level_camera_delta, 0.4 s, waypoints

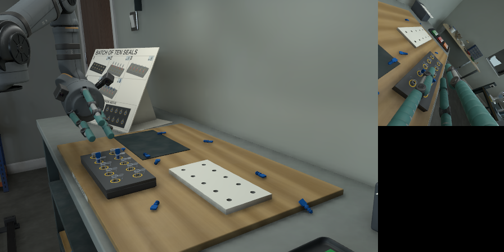R -204 180 698, 47 26 -85, 15 -96 -22, 32. Base. Camera 278, -1 25 97, 100 4 0

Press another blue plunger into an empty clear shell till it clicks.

R523501550557525483512
